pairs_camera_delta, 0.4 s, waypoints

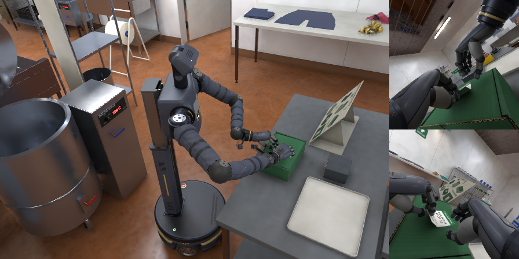R 469 132 1610, 36 35 87, 69 -73 1, 30, tips 15 24 125, 21 69 125, 4 70 125, -12 70 122, -28 72 109. L 441 100 1675, 74 61 28, -63 48 61, 0, tips 15 -41 124, 21 -52 125, 4 -52 124, -12 -48 122, -27 -50 109. Base. Camera 2104, -8 -77 -63

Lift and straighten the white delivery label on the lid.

R: position x=+6 y=+15 z=+2 rotation rx=-3.1 ry=+4.2 rz=-6.2 grip=-1 thumb thumb_x=+0 thumb_y=+1 thumb_z=-1 index index_x=+0 index_y=+0 index_z=+0 middle middle_x=+0 middle_y=+0 middle_z=+0 little little_x=+0 little_y=+0 little_z=+0 | L: position x=+1 y=+0 z=+1 rotation rx=+0.2 ry=+0.6 rz=+0.6 thumb thumb_x=+2 thumb_y=-14 thumb_z=-6 index index_x=-1 index_y=+8 index_z=-3 middle middle_x=+0 middle_y=+4 middle_z=-2 ring ring_x=+0 ring_y=+1 ring_z=-1 little little_x=+0 little_y=+0 little_z=+0 | base forward=+0 left=+0 turn_left=+0.0
